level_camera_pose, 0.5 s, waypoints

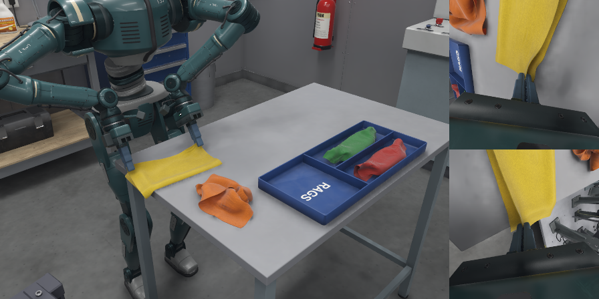R -290 635 1027, 31 88 -37, 53 -48 -70, 2. L -94 637 1172, 35 82 -45, -51 57 65, 2. Base. Camera 665, -1 49 87, 100 2 0
R428659507531588463553452430002 L476659543535582455449557565002 B500500500

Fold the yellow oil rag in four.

R427659506531588463553452430000 L476660543535582455449557565000
